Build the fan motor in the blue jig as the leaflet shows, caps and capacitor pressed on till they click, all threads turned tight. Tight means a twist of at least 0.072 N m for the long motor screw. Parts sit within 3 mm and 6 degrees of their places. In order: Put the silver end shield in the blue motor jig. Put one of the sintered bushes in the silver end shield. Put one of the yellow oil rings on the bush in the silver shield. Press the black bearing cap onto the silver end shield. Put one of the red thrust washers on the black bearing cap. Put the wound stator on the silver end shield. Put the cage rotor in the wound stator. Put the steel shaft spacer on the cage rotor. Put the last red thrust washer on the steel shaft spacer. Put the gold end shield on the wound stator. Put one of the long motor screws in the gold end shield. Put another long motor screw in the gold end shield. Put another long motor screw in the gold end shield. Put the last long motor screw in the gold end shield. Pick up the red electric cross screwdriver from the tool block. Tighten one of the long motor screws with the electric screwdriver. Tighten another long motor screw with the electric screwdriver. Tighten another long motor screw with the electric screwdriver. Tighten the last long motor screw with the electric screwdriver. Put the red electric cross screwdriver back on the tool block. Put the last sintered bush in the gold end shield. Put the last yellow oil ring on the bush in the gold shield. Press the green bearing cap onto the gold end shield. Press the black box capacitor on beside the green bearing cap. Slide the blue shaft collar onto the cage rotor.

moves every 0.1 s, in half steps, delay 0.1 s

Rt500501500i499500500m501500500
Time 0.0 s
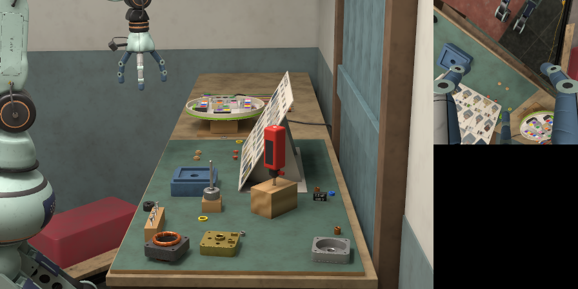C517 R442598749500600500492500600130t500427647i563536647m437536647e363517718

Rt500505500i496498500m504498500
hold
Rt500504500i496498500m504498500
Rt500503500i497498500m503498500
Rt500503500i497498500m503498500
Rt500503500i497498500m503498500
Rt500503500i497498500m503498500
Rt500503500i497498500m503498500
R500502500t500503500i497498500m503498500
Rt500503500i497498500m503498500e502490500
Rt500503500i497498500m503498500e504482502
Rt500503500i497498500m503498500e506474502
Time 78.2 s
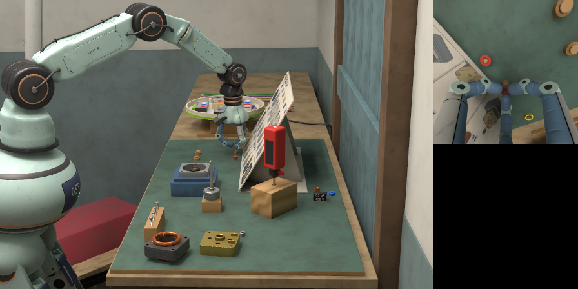C517 R511659774503600505462496592012t500485632i511507632m489507633e448546730

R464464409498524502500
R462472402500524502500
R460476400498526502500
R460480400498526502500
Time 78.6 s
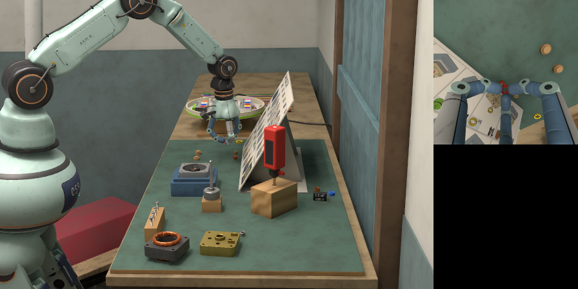C517 R503651754503600505480496598012t500485632i511507632m489507633e442530718

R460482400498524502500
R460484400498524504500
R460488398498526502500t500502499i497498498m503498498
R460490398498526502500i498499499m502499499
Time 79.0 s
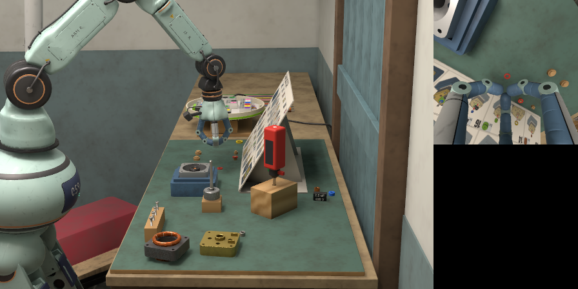C517 R494647732503600503498497600005t500487631i509505630m492504630e437520707

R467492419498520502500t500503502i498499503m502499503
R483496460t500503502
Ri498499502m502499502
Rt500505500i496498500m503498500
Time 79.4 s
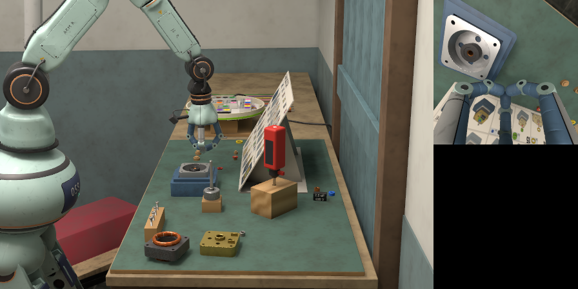C517 R488646718503600502510497599001t500490633i508504633m493504633e434516702

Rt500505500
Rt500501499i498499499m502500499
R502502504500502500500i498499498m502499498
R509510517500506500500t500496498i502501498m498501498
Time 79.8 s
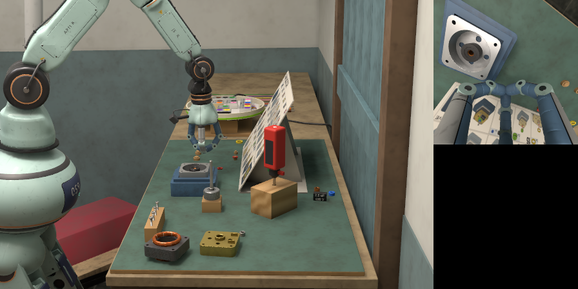C517 R489646719503600502510498599000t500492633i507504634m493504634e434516702

R517520538500514502500t500490500i509505499m491505499
R527534562500524504500t500488500i512507499m488507499
R535542579498530502500t500490500
R534540577498528502500m494504500
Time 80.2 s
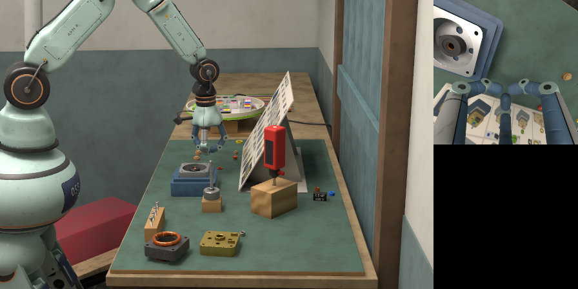C517 R493652729501600501523499597019t500481633i515509632m485508632e440524710

R527532562500524502500
R519522542500516500500
R510512523500510500500
R505504510
